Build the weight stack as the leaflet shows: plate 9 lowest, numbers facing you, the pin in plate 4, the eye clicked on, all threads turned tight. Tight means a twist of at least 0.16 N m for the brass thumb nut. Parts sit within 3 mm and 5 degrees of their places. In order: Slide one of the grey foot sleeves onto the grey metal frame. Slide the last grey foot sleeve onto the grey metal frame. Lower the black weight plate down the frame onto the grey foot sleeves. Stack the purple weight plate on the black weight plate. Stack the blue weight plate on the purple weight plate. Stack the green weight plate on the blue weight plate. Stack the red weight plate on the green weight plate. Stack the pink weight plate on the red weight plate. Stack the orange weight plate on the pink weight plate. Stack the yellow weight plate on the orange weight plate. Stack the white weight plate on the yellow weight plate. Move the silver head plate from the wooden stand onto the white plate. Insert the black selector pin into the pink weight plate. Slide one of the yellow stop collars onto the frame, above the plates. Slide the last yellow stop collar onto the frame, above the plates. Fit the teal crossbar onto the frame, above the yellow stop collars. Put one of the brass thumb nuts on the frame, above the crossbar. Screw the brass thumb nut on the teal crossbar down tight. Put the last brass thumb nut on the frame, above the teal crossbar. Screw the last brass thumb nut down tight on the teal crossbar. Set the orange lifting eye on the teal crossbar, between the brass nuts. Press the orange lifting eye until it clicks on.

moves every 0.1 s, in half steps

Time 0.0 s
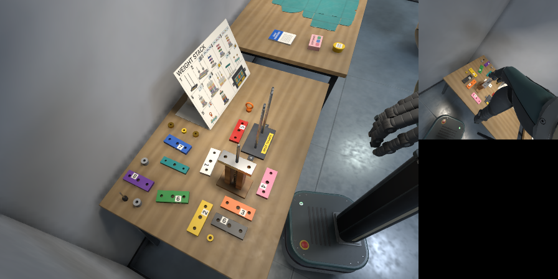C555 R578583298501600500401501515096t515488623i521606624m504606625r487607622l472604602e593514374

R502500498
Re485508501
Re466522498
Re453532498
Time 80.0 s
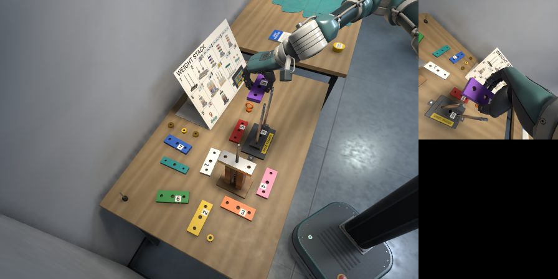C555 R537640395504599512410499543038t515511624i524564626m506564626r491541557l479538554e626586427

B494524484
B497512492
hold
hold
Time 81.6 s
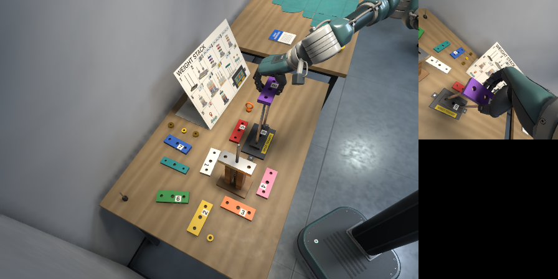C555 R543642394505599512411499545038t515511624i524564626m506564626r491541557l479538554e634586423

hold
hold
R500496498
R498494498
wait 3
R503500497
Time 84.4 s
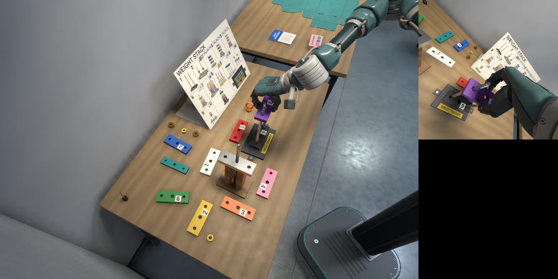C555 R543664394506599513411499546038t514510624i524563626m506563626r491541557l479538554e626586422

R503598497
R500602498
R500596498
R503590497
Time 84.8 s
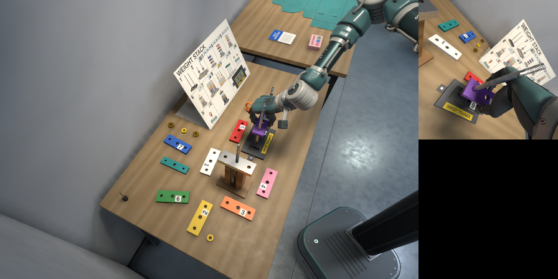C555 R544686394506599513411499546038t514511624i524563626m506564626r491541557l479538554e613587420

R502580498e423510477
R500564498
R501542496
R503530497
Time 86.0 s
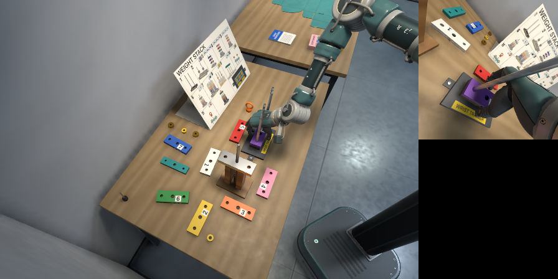C555 R544702394506599513411499546057t518497625i524569626m507569625r491541557l479537554e599590414

Rt497498499i499504500m498504501
R502500500t496503500i498502500m498501501
Rt498506500m498499500
Rt499505501
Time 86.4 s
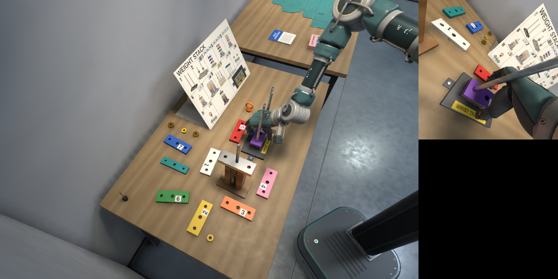C555 R544703394506599513411499546061t515497624i522573625m505573626r491541557l479537554e599590414

Rt500503500i499500500
Rt500502500
hold
hold
R502484498
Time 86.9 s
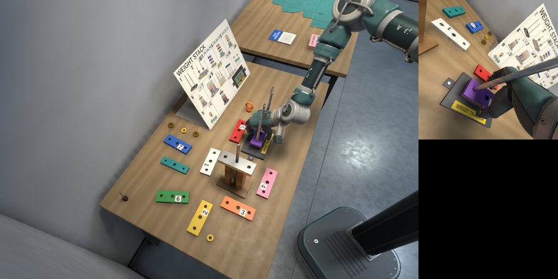C555 R544703394506599513411499546058t515500624i521573625m504572625r491541557l479537554e599590414

R502466498
R502436498
R502410498
R502388498
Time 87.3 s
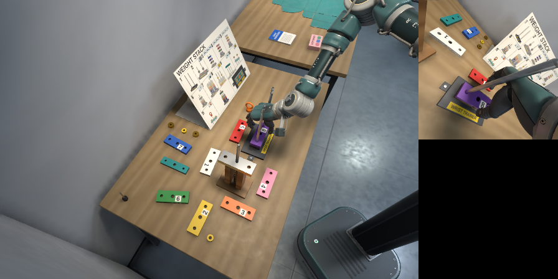C555 R544690394506599513411499546058t515500624i521573625m504572625r491541557l479537554e609586418

R502374498
R502370498
R502372498
R500384498
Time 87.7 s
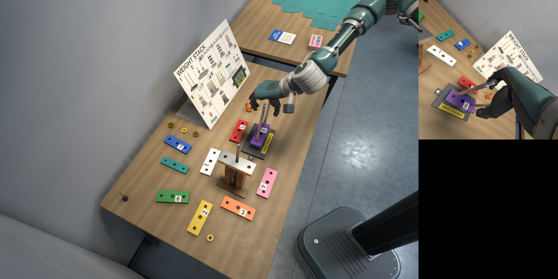C555 R544662394506599513411499546058t515500624i521573625m504572625r491541557l479537554e625581422

R500398498
R500416498
R500434498
R500456498e508506500
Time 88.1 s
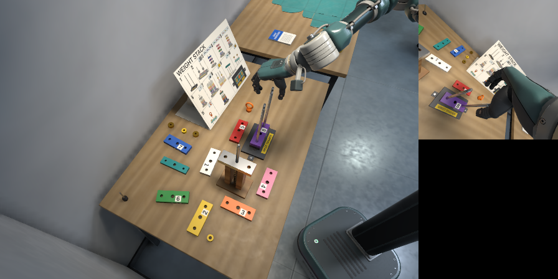C555 R544644394506599513411499546058t515500624i521573625m504572625r491541557l479537554e631579422

R500474498
hold
R500496498
hold
hold
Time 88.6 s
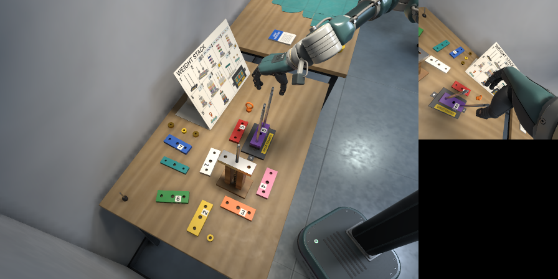C555 R544640394506599513411499546058t515500624i521573625m504572625r491541557l479537554e632580422

B501499500
B506498500
B516495500
B528491500
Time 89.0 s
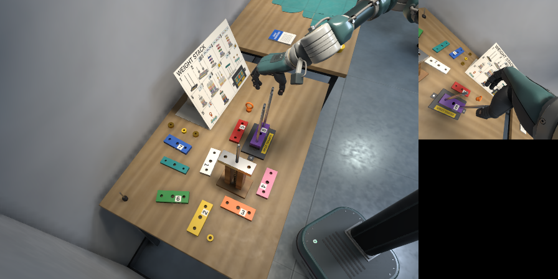C555 R542640394505599513411499546058t515500624i521573625m504572625r491541557l479537554e629580422

B539487501
B547484501
B552483501
B554482501
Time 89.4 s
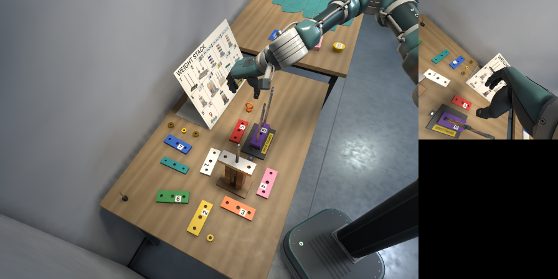C555 R520641390506599513411499546058t515500624i521573625m504572625r491541557l479537554e608580419

B553483501
B550484500
B545485500
B538487500
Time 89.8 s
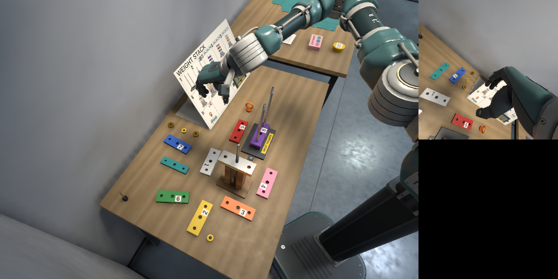C555 R497640387506599513411499546058t515500624i521573625m504572625r491541557l479537554e585580416

B528491500
B517495500
hold
hold
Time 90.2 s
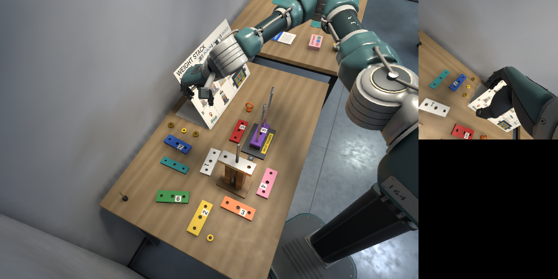C555 R487640385506599513411499545058t515500624i521573625m504572625r491541557l479537554e576580414

hold
hold
hold
hold
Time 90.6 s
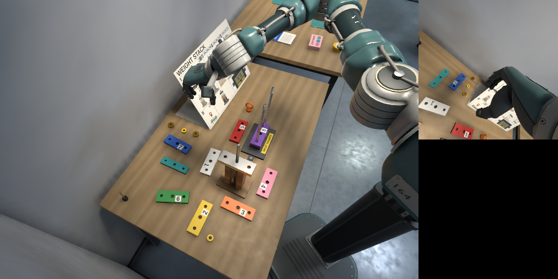C555 R489640386506599513411499546058t515500624i521573625m504572625r491541557l479537554e577580414

hold
hold
R500500498
R496512501500502500500
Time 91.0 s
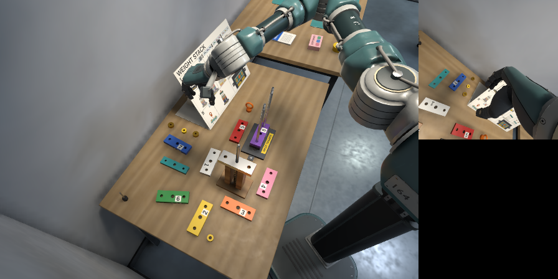C555 R488640385506599513411499545058t515500624i521573625m504572625r491541557l479537554e576580414

R489526504500506500500
R476548505500522500500
R467568509500542502500
R463578510500560502500
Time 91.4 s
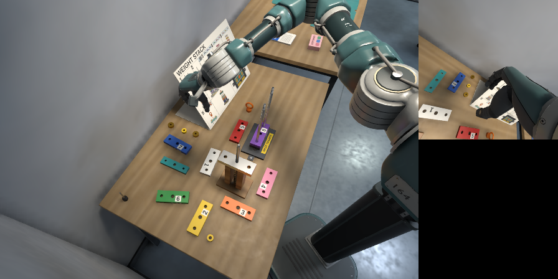C555 R484650387508599512420499560058t515500624i521573625m504572625r491541557l479537554e566582413

R463578510500572502500
R465576511500578502500
R465574511500580502500
R466574513500578502500
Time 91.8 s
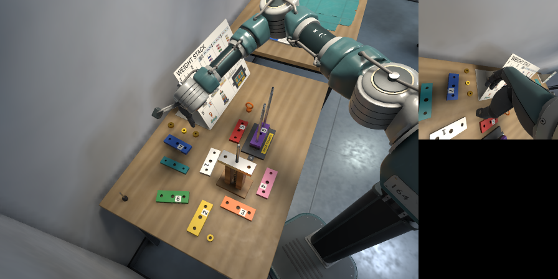C555 R475668390512599506465498594058t515500624i521573625m504572625r491541557l479537554e543588406

R466576513500578502500
R466574513502578502500
R469572512502574502500
R471568512501568504500e429540431
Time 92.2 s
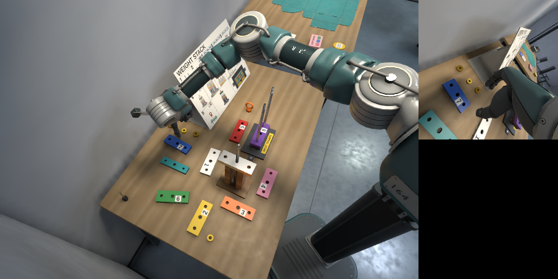C555 R468685392512599500522498598058t515500624i521573625m504572625r491541557l479537554e525597393

R473562510501560504500e436544428
R475554511502542502500
R481550510502526500500
R488534508500514502500
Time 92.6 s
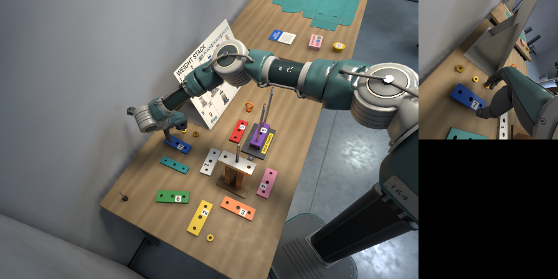C555 R462698395510599497553497584058t515500624i521573625m504572625r491541557l479537554e514606379

R495520503
R500508502
hold
hold
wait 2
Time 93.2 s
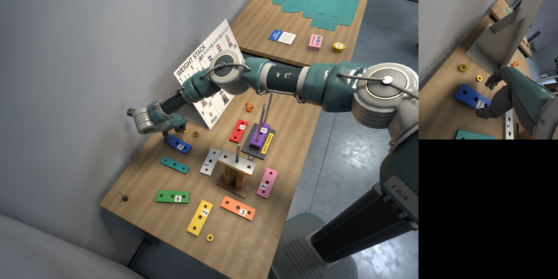C555 R460701395509599496555498583058t515500624i521573625m504572625r491541557l479537554e513609376

hold
hold
R506496499
hold
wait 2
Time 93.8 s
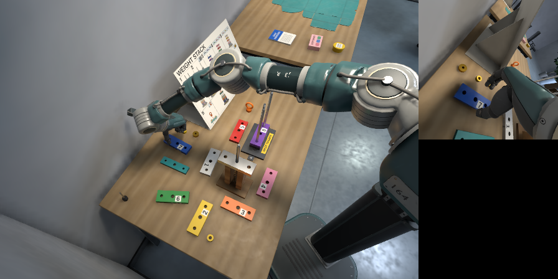C555 R461701395509599496555498583058t515500624i521573625m504572625r491541557l479537554e513609377

R504514499
R504532499502500498500
R504546499
R504552499
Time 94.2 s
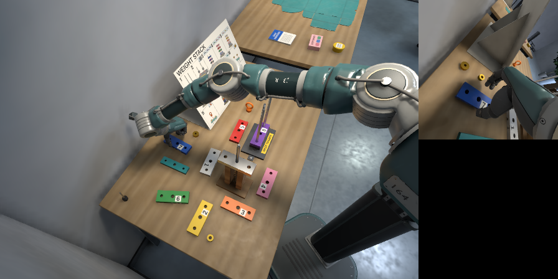C555 R461707395510599497555497583058t515500624i521573625m504572625r491541557l479537554e512614372

R506544499
R504526499
R504510499
hold
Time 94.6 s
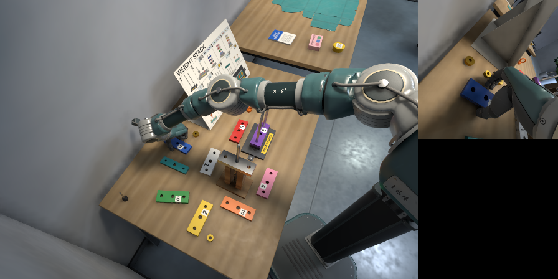C555 R461714395510599497555497583058t515500624i521573625m504572625r491541557l479537554e511620366

hold
hold
Rt500506500i503496500m502495500r499500509l500502506
R504496499
Rt500506500i502495500m502495500
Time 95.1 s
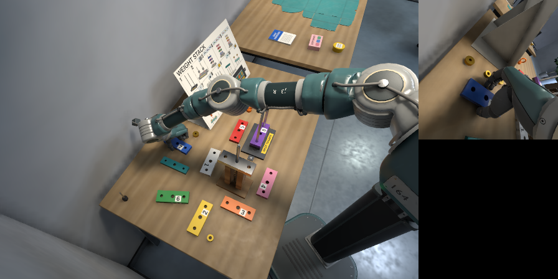C555 R461714395510599497555497583050t515505624i523570625m506569625r490540564l479539559e511620366

Rt500507500i500495500m501495500r500500502
Rt500507500i500495500m500495500
Rt500501500i500495500m500494500
Ri500494500m500499500
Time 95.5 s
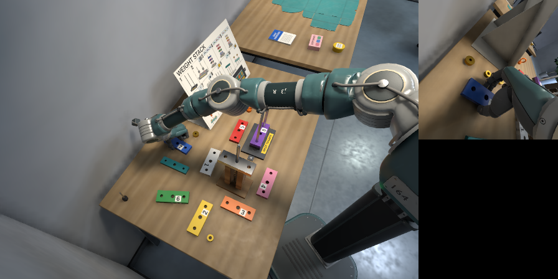C555 R461714395510599497555497583042t515508624i524564626m506564626r490540566l479539560e511620366

Rt500510500i500497499m500497498l500500499
Rt501525497i499493497m499492496r500500497l500500497
Rt502536494i498489495m499487494
Rt502536493i497486495m499485494r500500497l501501497
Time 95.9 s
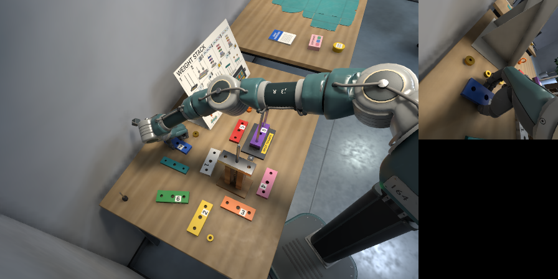C555 R461714395510599497555497583039t515510624i524563625m506563625r490540564l478539558e511620366

Rt503536492i497483494m499483493r500500497l501501498
Rl501501498
Rr500500497l500500498
Rt502535492l500500498
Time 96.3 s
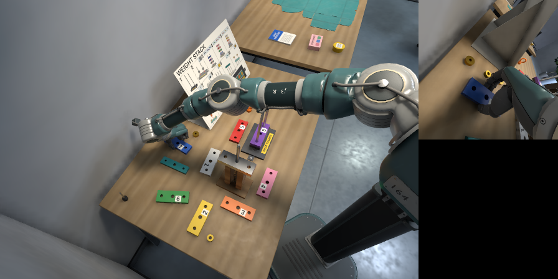C555 R461714395510599497555497583038t515511624i523564625m505563626r490540561l479540555e511620366

Rr500501498l501498500
hold
hold
Rr500500499l501499500
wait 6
R504482499
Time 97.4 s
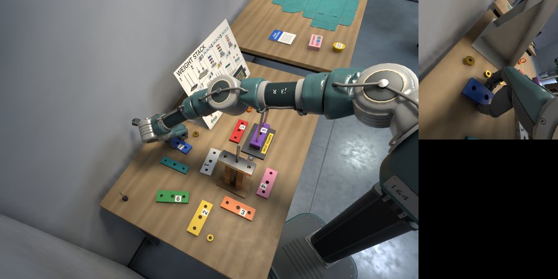C555 R461714395510599497555497583038t515511624i523564625m505563626r490541558l480538554e511620366

R504466499
R509440498500496500500
R518418494500490500500
R525412491500476500500
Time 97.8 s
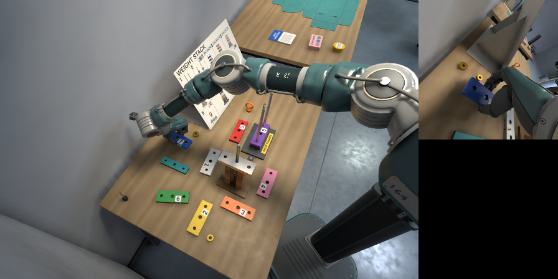C555 R463701395510599498550496587038t515511624i523564625m505563626r490541558l480538554e514610377

R529418488498462500500e536434569
R530422484498448500500
R532424485498438500500
R534424485498436498500
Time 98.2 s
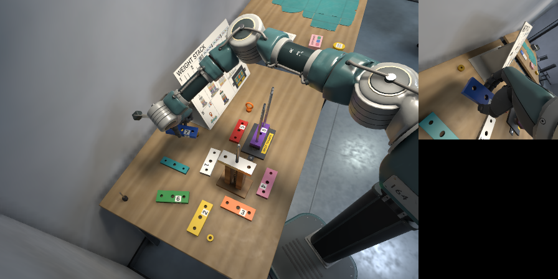C555 R469685392511599502511497599038t515511624i523564625m505564626r490541558l480538554e525596393

R534424485498436498500
R533424483500434498500
R533424483500434498500
R534424483498436498500
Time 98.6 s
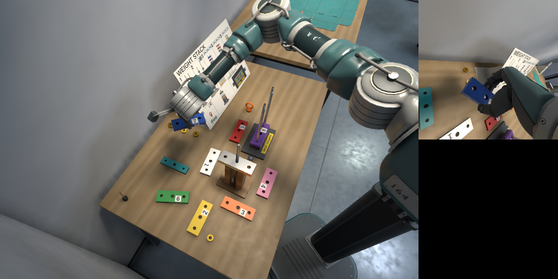C555 R476669389511599507463497593038t515511624i523564625m505564626r490541558l480538554e541589405

R536424484498436498500
R536424485500436498500e595480535
R536426485500438500500
R534428485500444500500
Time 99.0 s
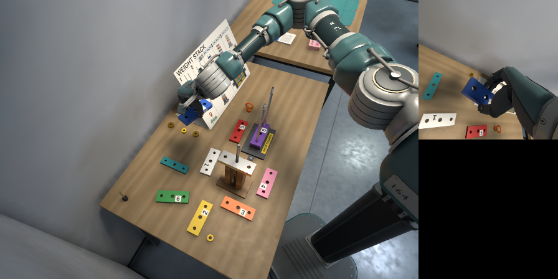C555 R483653386507599511425498566038t515511624i523564625m505563626r490541558l480538554e561584412

R534432485500450498500
R530438486500464498500
R527444490500478500500
R518460492500490500500
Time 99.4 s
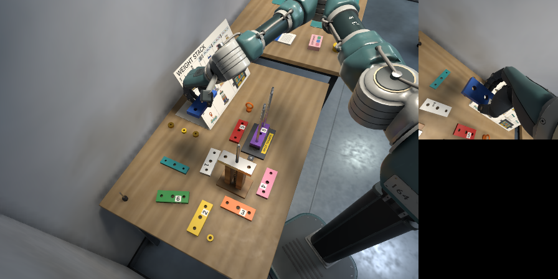C555 R489641384505599513411498546038t515511624i523564625m505563626r490541558l480538554e576580414

R512476492
R507488495
hold
hold
R501496496
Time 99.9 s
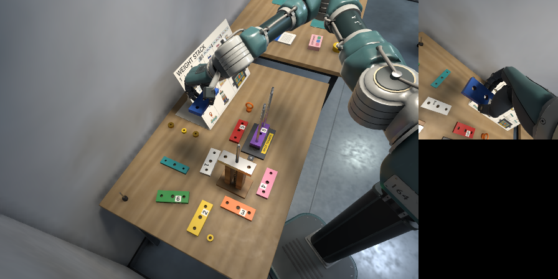C555 R490639384505599513411499546038t515511624i523564625m505563626r490541558l480538554e578580414

B499500500
B494502500
R502496498 B483505500
R506494499500498500500 B471508500
